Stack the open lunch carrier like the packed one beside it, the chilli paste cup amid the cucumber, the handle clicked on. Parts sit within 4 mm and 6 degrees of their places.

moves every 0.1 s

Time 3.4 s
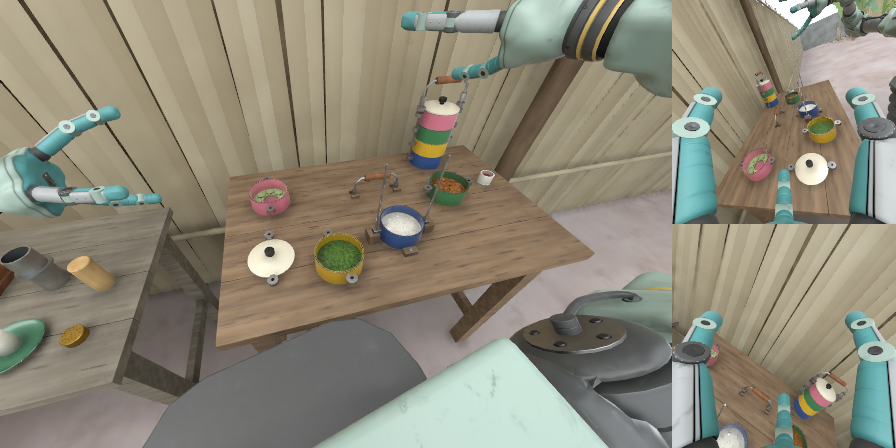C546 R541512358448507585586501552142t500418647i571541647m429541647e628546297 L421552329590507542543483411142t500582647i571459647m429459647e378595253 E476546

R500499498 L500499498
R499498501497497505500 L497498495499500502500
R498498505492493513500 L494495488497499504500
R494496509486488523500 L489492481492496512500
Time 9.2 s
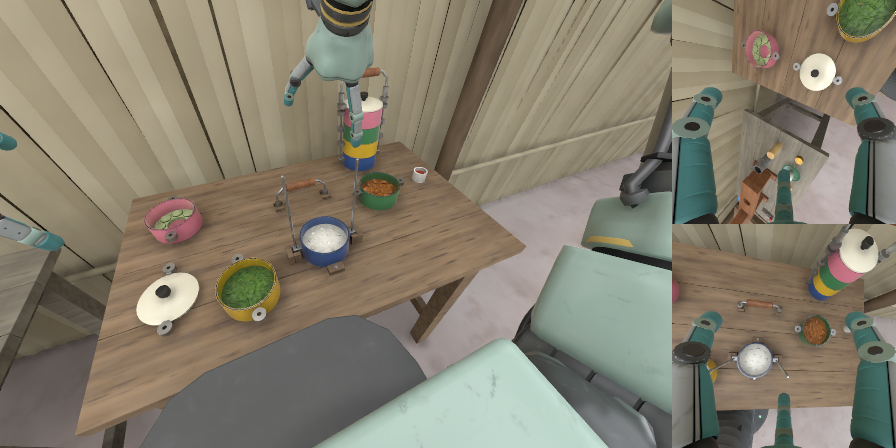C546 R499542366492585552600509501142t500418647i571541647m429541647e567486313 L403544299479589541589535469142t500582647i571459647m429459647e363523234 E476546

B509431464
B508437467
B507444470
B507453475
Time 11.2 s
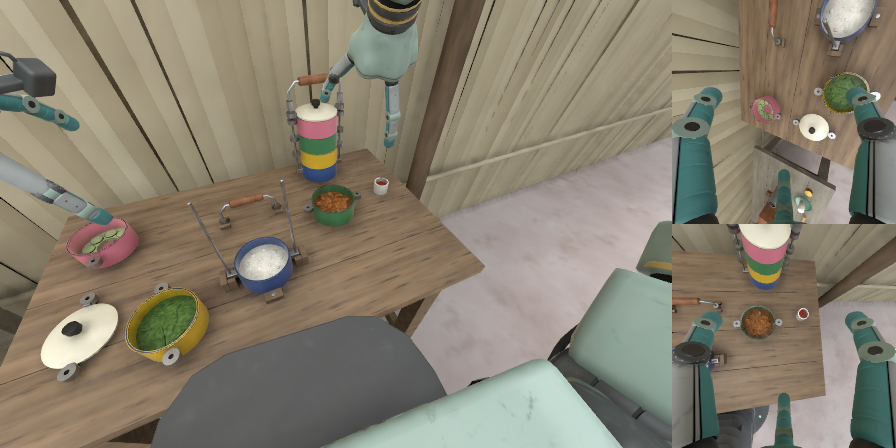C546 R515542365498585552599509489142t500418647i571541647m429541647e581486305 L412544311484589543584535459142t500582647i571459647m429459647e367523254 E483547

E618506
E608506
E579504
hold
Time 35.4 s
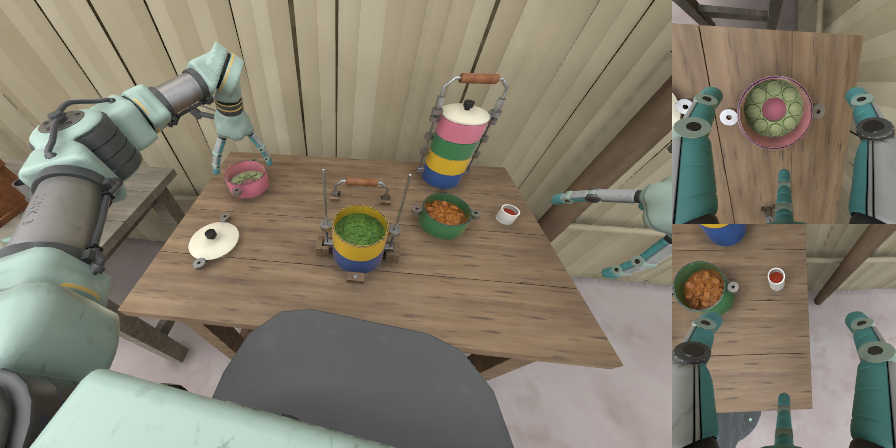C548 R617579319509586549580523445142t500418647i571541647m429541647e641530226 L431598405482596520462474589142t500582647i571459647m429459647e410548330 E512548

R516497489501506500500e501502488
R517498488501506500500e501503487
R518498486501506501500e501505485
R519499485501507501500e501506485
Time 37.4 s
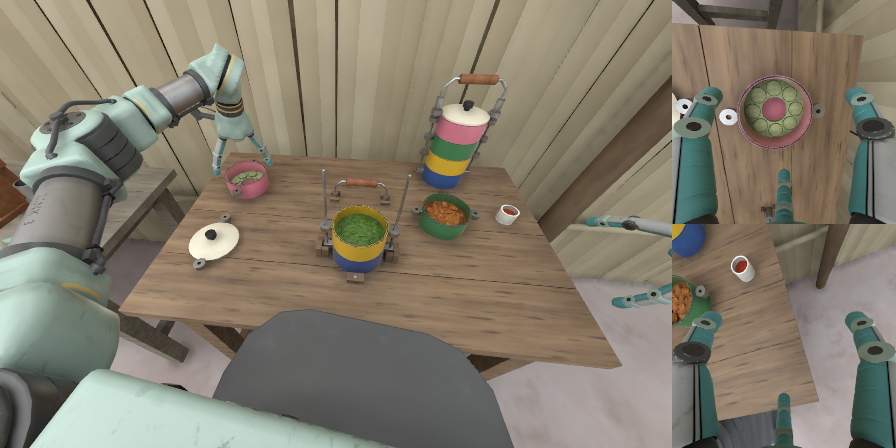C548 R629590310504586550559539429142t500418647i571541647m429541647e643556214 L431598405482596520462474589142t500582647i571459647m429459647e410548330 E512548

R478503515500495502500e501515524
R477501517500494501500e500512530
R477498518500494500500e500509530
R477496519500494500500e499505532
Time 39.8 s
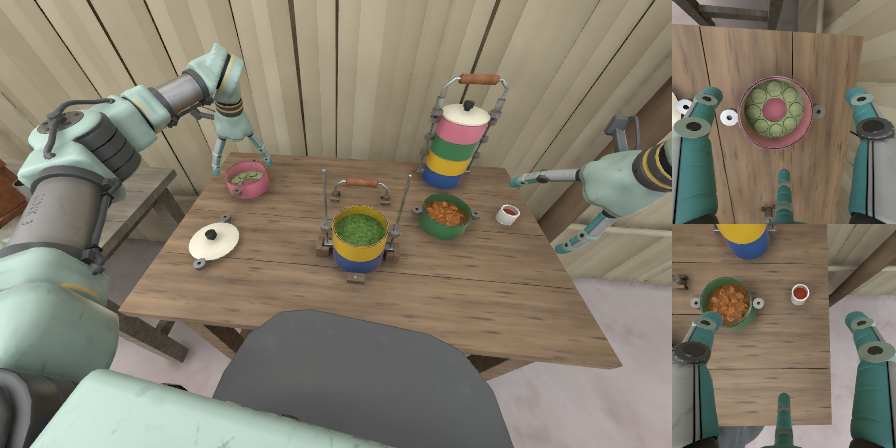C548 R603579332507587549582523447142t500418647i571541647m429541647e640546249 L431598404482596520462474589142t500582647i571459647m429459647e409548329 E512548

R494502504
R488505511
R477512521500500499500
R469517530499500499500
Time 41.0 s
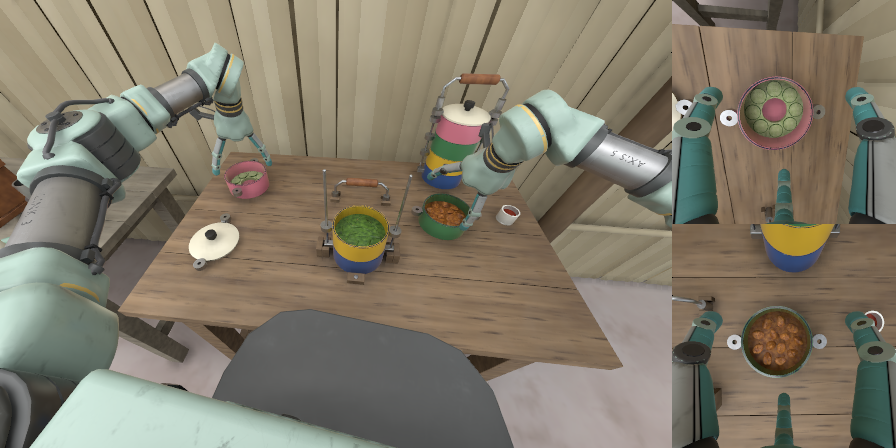C548 R575597361506591542581520445142t500418647i571541647m429541647e620552285 L431598404482596520462474589142t500582647i571459647m429459647e409548329 E512548

R489505509
R495502504500500500500
hold
hold
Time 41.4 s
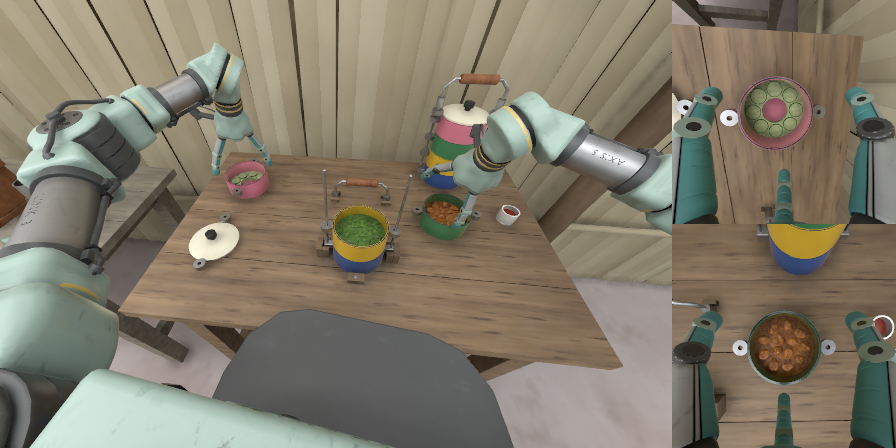C548 R572598363506591542581520445142t500418647i571541647m429541647e617553288 L431598404482596520462474589142t500582647i571459647m429459647e409548329 E512548

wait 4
R501498498
hold
hold
hold
R500507500497500501500
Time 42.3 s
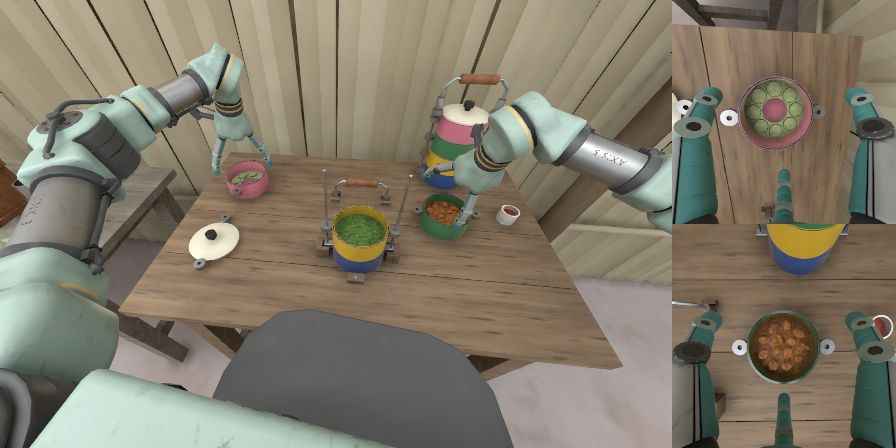C548 R573598363506591542581520445142t500418647i571541647m429541647e618552287 L431598404482596520462474589142t500582647i571459647m429459647e409548329 E512548

R500516500493499501500
R500528501487499502500
R500534501484499503500
R500535500486500502500
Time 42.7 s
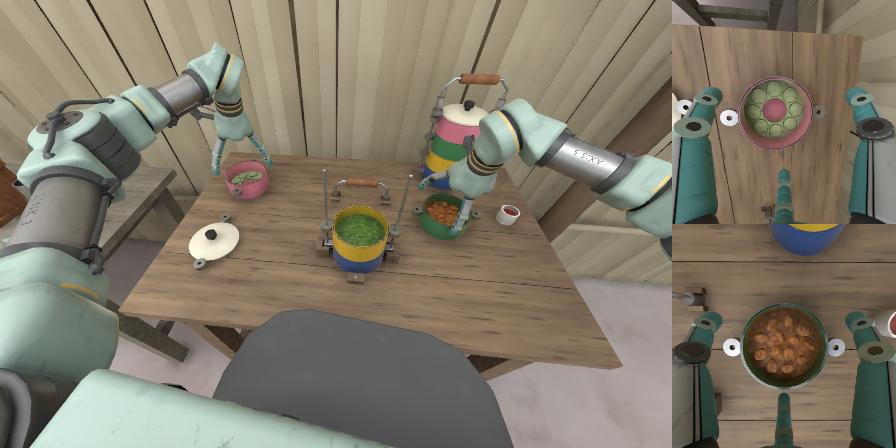C548 R573606363504595531581515444142t500418647i571541647m429541647e615555290 L431598404482596520462474589142t500582647i571459647m429459647e409548329 E512548

R500532499t500504500i497498500m503498500
R500526498t500512500i490494500m510494500
R501519499i490494500m510494500
R501510499t500510500i491495500m509495500
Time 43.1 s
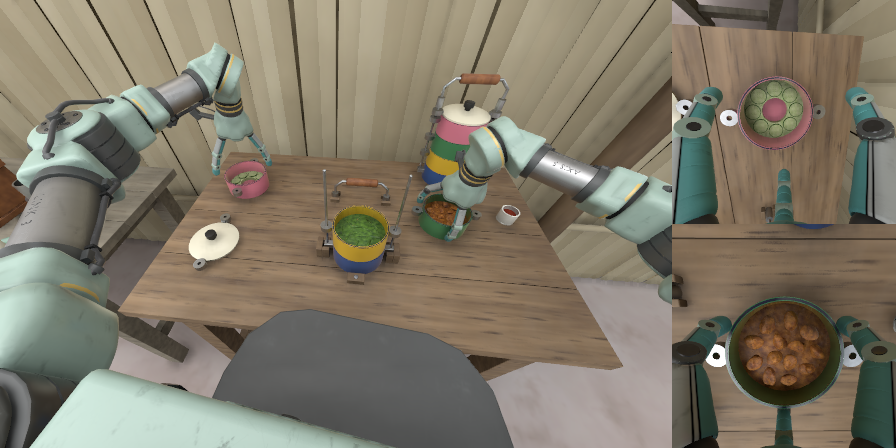C548 R573616363503597524581512442128t500428647i562536647m438536647e613559291 L431598404482596520462474589142t500582647i571459647m429459647e409548329 E512548

Rt500507499i491495499m509495499
R500500499t500506500i491495500m499501500
Rt500499501i493496501m507496501
Rt500512503i478487502m523487502
Rt500525503i464478499m540477498
Rt500530501i460477496m542476496
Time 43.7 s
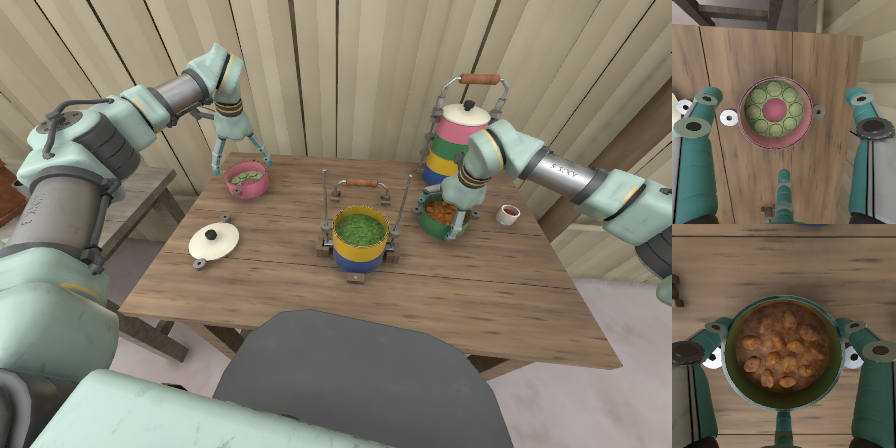C548 R573617363503597524581512442120t500431647i558533647m441534647e613560291 L431598404482596520462474589142t500582647i571459647m429459647e409548329 E512548

Ri460478496m541477496
hold
Ri460478496m540476496
R501495499
R501488499
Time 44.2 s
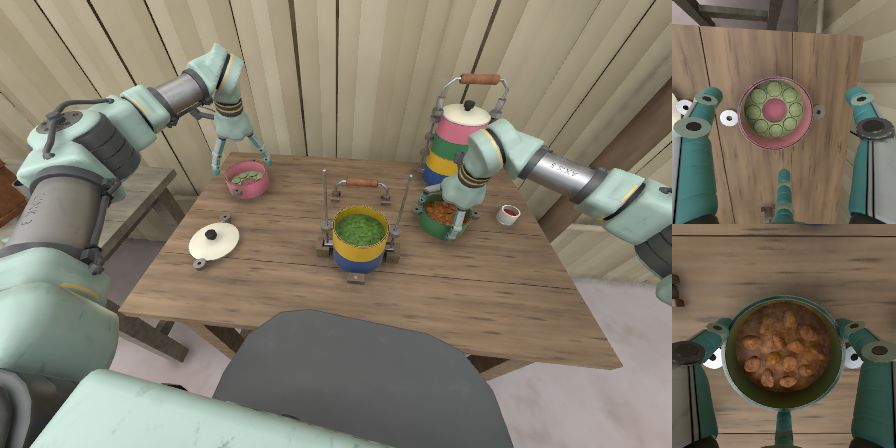C548 R573617363503597524581512442119t500432647i558533647m442534647e612560292 L431598404482596520462474589142t500582647i571459647m429459647e409548329 E512548

R500475499
R499460499
R496445497
R493433495
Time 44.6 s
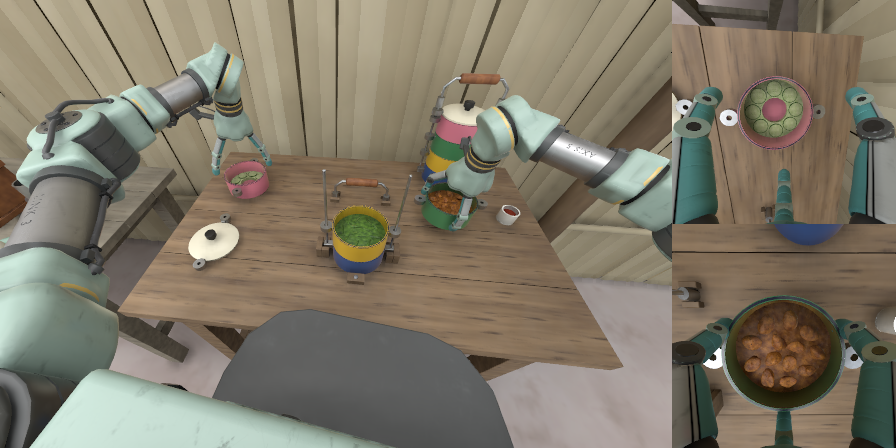C548 R572607363503597524581512442119t500432647i557533647m441534647e613554292 L431598404482596520462474589142t500582647i571459647m429459647e409548329 E512548

R488426493
R483422492i460476496m540475496
R478423489
R472424487499500501500
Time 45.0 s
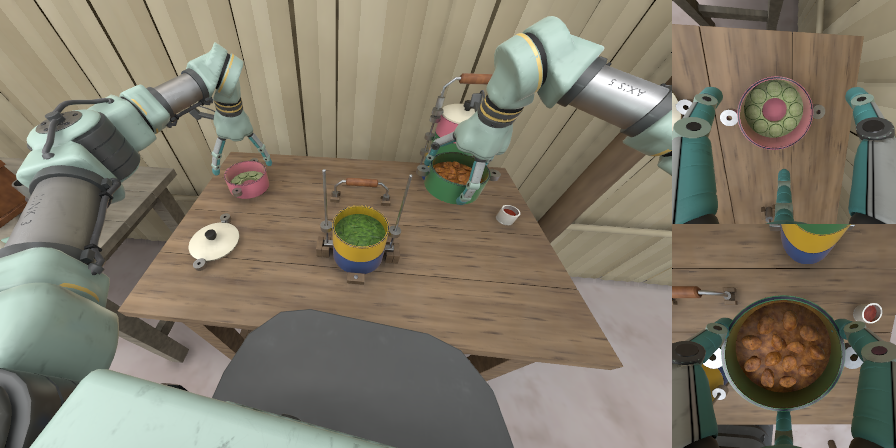C548 R567583361503597524581512442119t500432647i557533647m441533647e610538293 L431598404482596520462474589142t500582647i571459647m429459647e409548329 E512548

R467427484
R460431482e471458507
R454437479
R447444476
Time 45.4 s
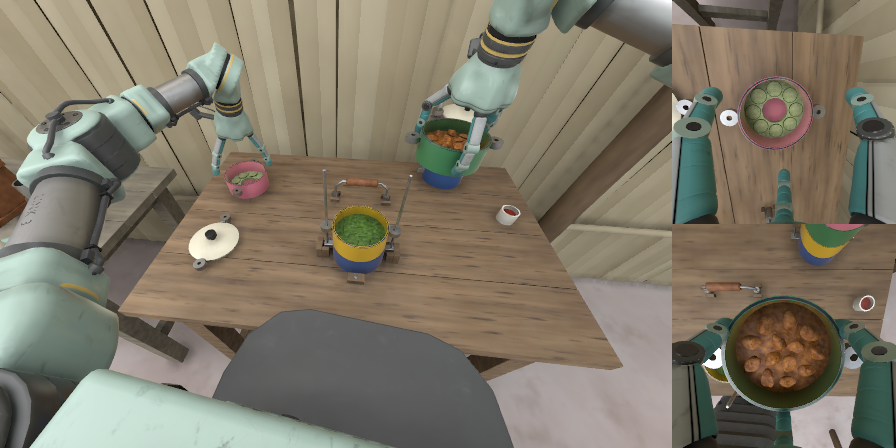C548 R555560356502597524581512442119t500432647i557533647m441533647e602523294 L431598404482596520462474589142t500582647i571459647m429459647e409548329 E512548

R441454473i461475496
R436464470
R434477469
R435488470499500500500
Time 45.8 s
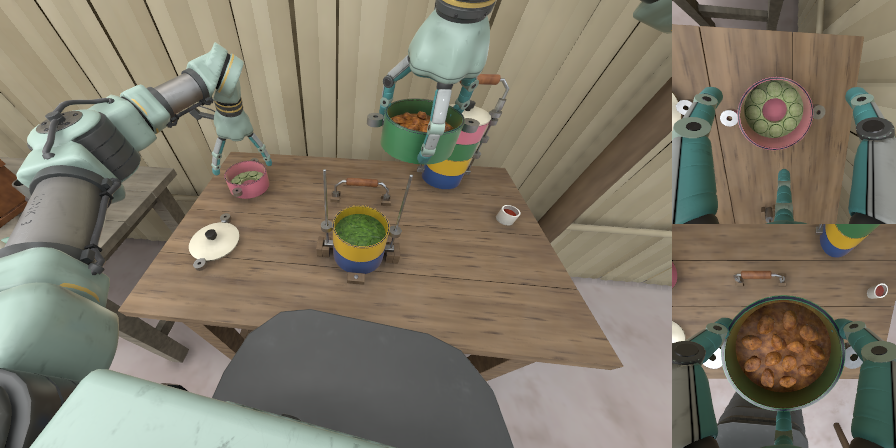C548 R532547346502597524581512442119t500432647i557533647m441533647e589512297 L431598404482596520462474589142t500582647i571459647m429459647e410548329 E512548

R442500473
R451510477
R464519482e477516516
R476526488
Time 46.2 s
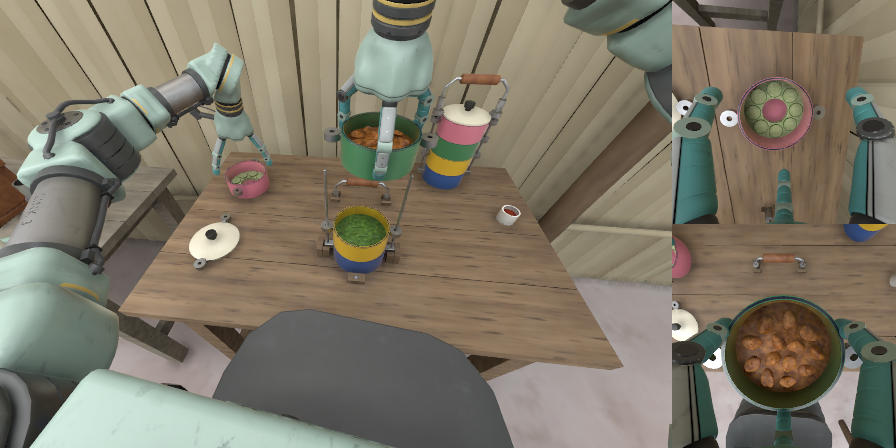C548 R516551339503597523581511442119t500432647i557533647m441533647e578512301 L431598404482596520462474589142t500582647i571459647m429459647e410548329 E512548

R486527492
R494524496
R498516497
hold
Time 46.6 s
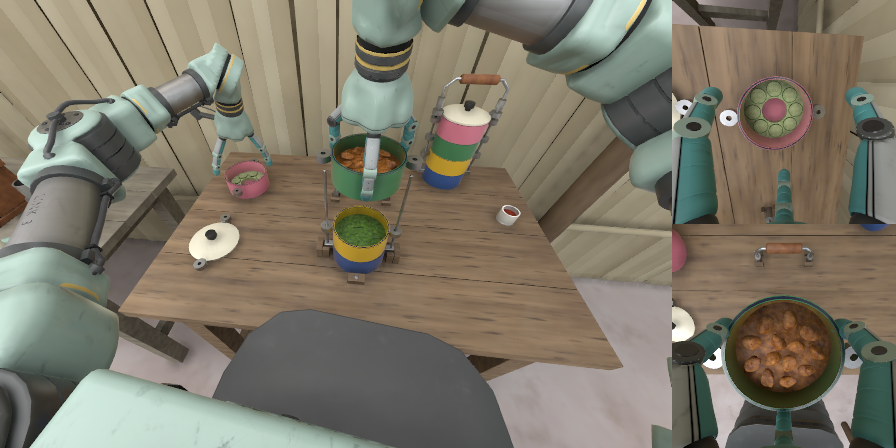C548 R513559338502597523581511442119t500432647i557533647m441533647e577519304 L431598404482596520462474589142t500582647i571459647m429459647e410548329 E512548

hold
hold
hold
R501500498t500528501i462474496m540474496
R501502498501500500500
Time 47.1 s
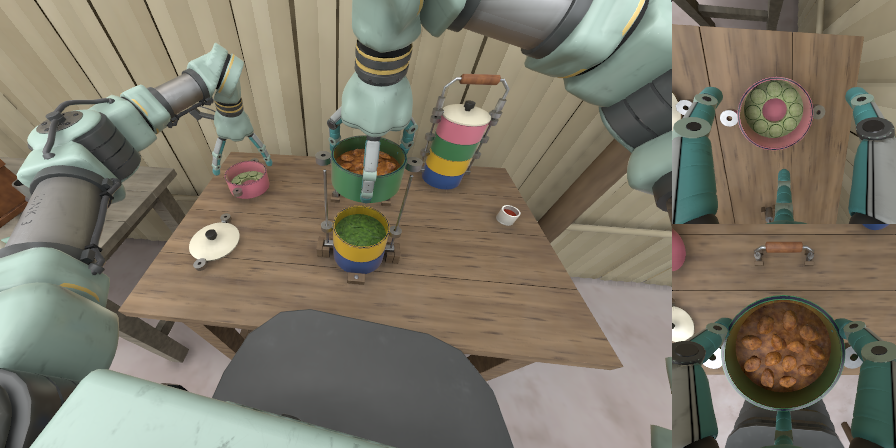C548 R513560338502597523581511442119t500432647i558533647m441533647e577519305 L431598404482596520462474589142t500582647i571459647m429459647e410548329 E512548

R502504498502500499500
R502505498
R502505498
R501505498
